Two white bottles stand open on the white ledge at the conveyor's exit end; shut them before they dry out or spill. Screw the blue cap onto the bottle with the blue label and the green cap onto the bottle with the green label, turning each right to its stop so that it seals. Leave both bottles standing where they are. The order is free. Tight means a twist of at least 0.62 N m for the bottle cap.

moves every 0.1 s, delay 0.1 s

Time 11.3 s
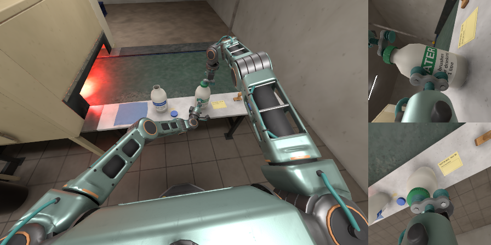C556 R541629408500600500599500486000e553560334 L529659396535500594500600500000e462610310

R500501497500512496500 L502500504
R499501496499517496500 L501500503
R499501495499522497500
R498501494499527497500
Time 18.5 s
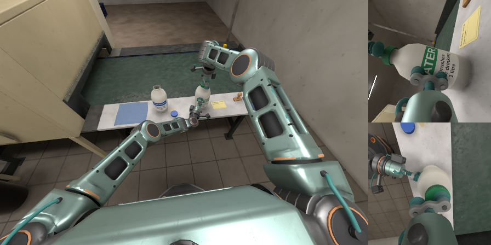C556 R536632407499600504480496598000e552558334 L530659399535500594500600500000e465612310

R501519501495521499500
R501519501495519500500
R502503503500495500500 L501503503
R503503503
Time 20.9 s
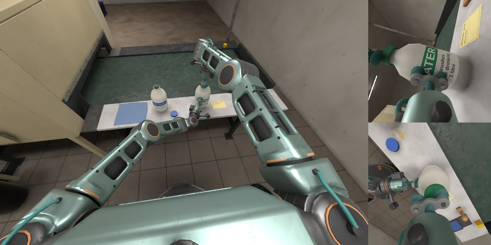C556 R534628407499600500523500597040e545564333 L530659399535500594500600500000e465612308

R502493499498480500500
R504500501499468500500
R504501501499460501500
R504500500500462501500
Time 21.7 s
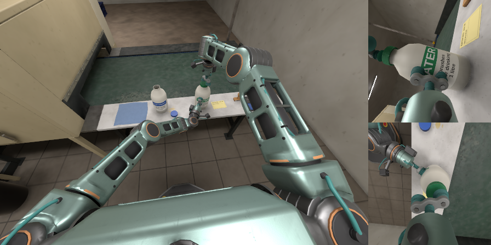C556 R536624406501600498451503587040e548554332 L530659399535500594500600500000e465612308

R501501501500499500500
hold
hold
hold
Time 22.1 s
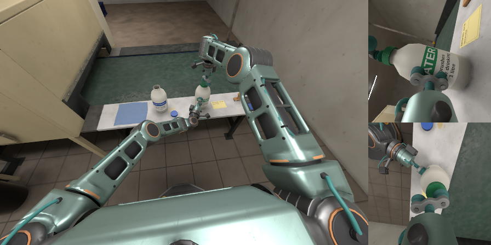C556 R536624407502600498449503586040e548554332 L530659399535500594500600500000e465612308

hold
hold
R501501501
hold
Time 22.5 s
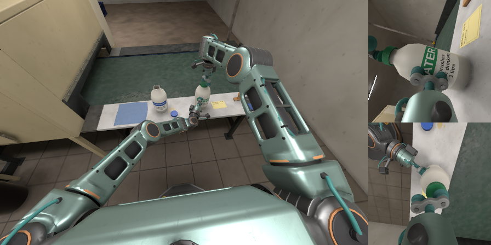C556 R536624407502600498449503586040e548554332 L530659399535500594500600500000e465612308

hold
hold
R501502501
R503505502
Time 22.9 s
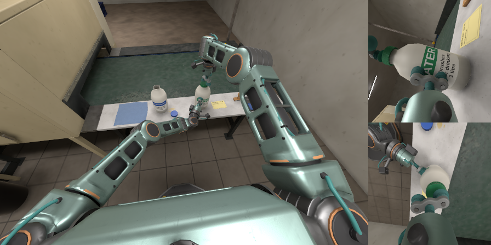C556 R536625407502600498449503586040e548555332 L530659399535500594500600500000e465612308

R503510503500500500460
R502514502
R500513501
hold
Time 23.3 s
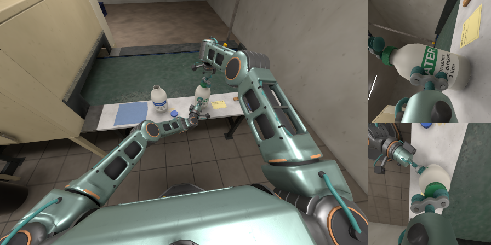C556 R537629407502600498449503586000e548557332 L530659399535500594500600500000e465612308

R501503501
R501505501
R501508501
R501510501
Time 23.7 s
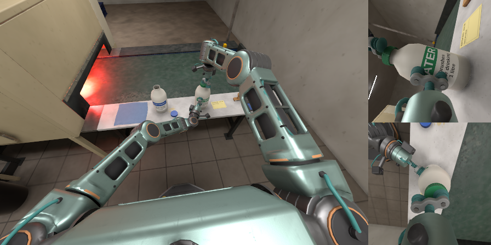C556 R537630408501600500449501586000e549557333 L530659400535500594500600500000e465612309

R501513500
R501516500
R501517500
R501518500
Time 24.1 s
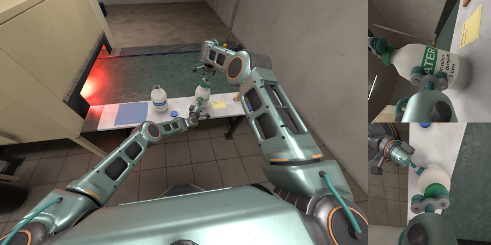C556 R537630408500600500449500586000e549557334 L530659400535500594500600500000e465613309

R501518500497501499500
R500517500497503499500
R500517500497506499500
R500518500497509499500
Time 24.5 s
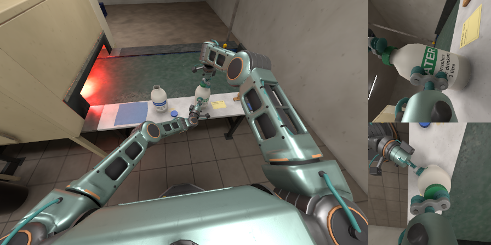C556 R537631408500600500450500587000e549558334 L529659400535500594500600500000e465613309

R499518500497512499500
R499518500496514499500
R499518499496514499500
R499518499497515499500
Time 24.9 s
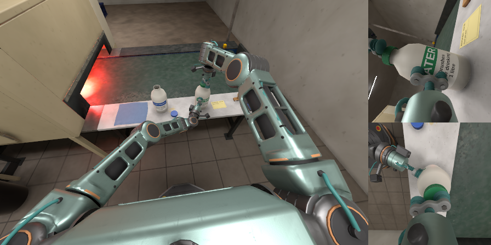C556 R537631408500600500462500593000e549559334 L529659400535500594500600500000e465613309

R499519499497515499500
R498519499496514499500
R498519499496514499500
R498518498496513500500
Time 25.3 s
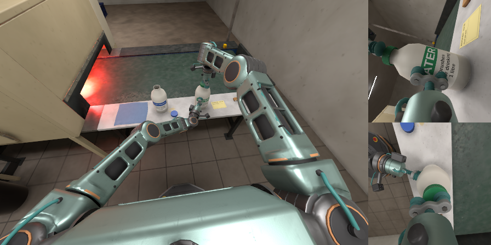C556 R536632408500600501479499598000e548561334 L529659400535500594500600500000e465613309

R498518498496510500500
R499518499496507499500
hold
hold
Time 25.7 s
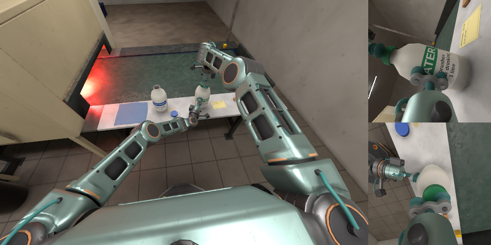C556 R536632408500600500488500599000e547563335 L529659400536500593500600500000e465612309

R499507499497502500530 L502503500499499500530
R499495499 L502503499
R500484499 L500503495
R500473499 L497503488
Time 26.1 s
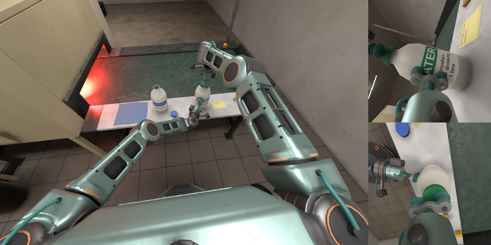C557 R536631407500600499489501599040e547561333 L530659398535501594500600499040e464611308

R500474496 L491499482498500500500
R500480494 L488500478494500500500
R503492483502500502500 L482504482484499501500
R505499472505498503500 L479507487474498501500
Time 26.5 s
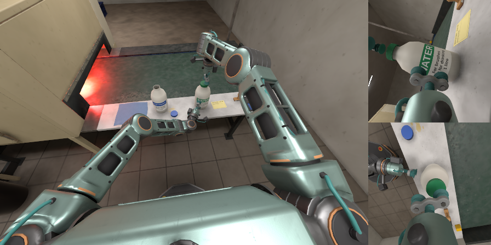C556 R536622405500600498490502600040e547555332 L526660391535507593500600492040e458606312

R504501465507496504500 L479505490469498501500
R503503463507497504500 L480503492467498501500
R502506464508497505500 L478503495467497502500
R502509466509496505500 L475505496467495503500
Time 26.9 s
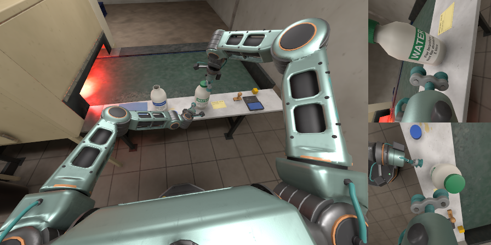C556 R538623391494599509487491599040e571541328 L517663387531547583500587450040e438600316

R502511468512495507500 L473506496467494504500
R500511470516494508500 L472505495467493504500
R498510477518494509500 L470503495467492505500
R495509485518494509500 L468502495468492506500
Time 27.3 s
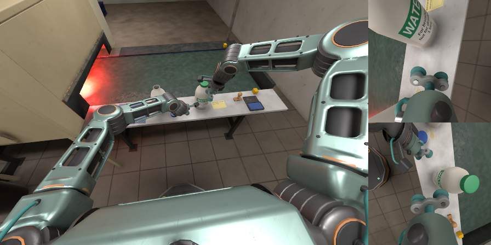C556 R538627378483595528481469593040e593539322 L505665384522581555503556417040e434598316

R495508492517494508500 L469502496470492507500
R495507495516495507500 L471503496472492507500
R497506496513496505500 L477502496478493507500e557483497
R498504497509498504500 L485501496485495505500e553487493
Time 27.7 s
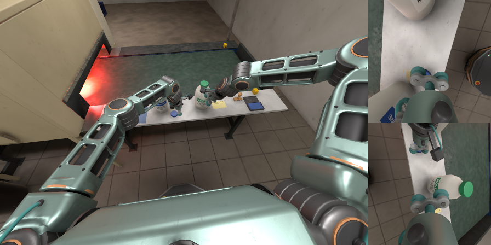C557 R536630375470583548479446581040e606543318 L493666383509598519510518402040e448591317

R499502497507499503500 L489500498491496503500e548496492
R498502498506498502500 L491498501493497503500e538500490
R497502499505498502500 L492497501493498503500e523500493
R498502499504499501500 L491498499493498503500
